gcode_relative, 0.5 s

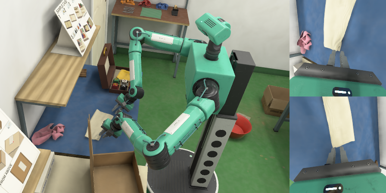R 546 0 828, 58 -1 -82, 80 -19 57, 16. L 585 222 829, 55 -17 -82, -82 9 -57, 16. Base. Camera 417 1350 2007, -3 -79 -61, -99 -6 13

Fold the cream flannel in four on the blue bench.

T1 G91 G1 X-13.6 Y-22.8 Z25.9 A-0.7 B5.5 C10.9 S36.8
T2 G91 G1 X2.4 Y-1.3 Z21.2 A1.8 B5.8 C11.6 S40.6
